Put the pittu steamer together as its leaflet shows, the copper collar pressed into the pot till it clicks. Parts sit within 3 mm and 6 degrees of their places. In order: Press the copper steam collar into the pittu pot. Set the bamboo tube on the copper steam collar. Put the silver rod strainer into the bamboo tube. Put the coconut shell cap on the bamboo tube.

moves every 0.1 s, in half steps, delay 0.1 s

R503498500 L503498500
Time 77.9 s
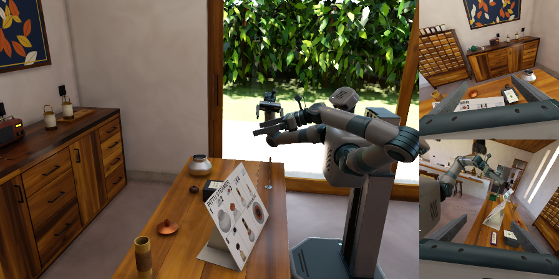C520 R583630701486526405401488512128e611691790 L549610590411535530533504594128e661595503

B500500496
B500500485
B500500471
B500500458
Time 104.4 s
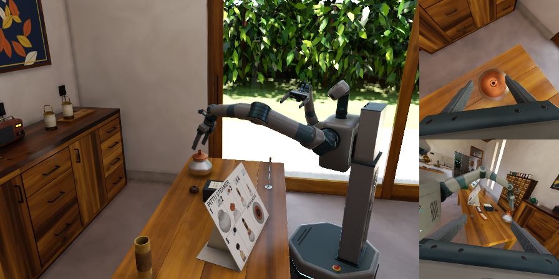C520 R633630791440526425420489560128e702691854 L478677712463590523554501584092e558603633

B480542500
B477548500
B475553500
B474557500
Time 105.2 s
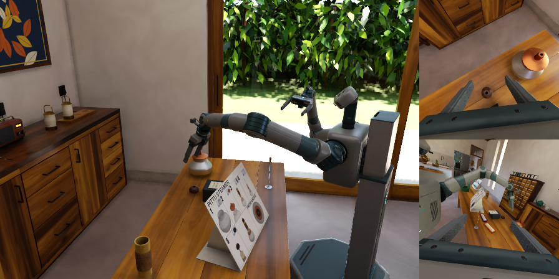C520 R624630740439526425421488560128e693691807 L468677662464590523554500584092e549603586

B473557499
B475553499
B478548500
B481542500
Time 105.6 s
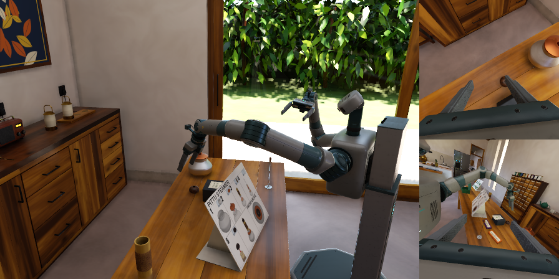C520 R619630713439526425421488560128e689691780 L463677636464590524554500584092e544603559

B484535500
B487526500
B491518500
B496509500
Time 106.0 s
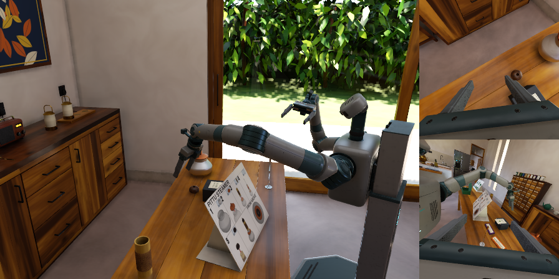C520 R616630698439526425421488560128e685691763 L460677620464590524554500584092e541603542

hold
hold
hold
hold
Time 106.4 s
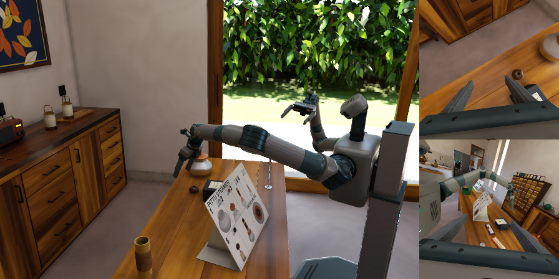C520 R616630698439526425421489560128e685691760 L460677620464590523555500584092e540603539

hold
hold
hold
L501498496
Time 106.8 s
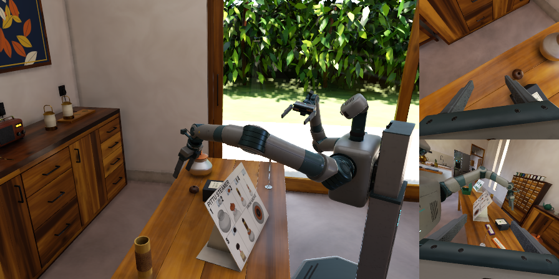C520 R616630697439526425421488560128e685691760 L460677619464590524554500584092e540603539

L498498479500496500500
L493496454500490500500
L486496423500484503500
L481494399500480503500
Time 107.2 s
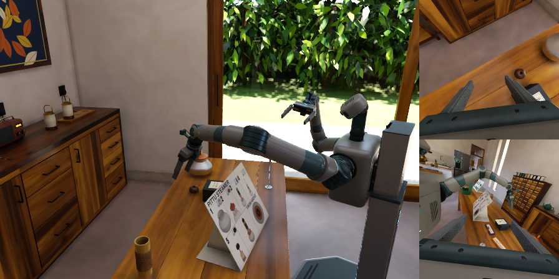C520 R616630697439526425421488560128e685691760 L459677615463590522552500586092e541603537

L477496379500476503500
L474494371500474503500
L474496365500472503500
L474496365500472503500
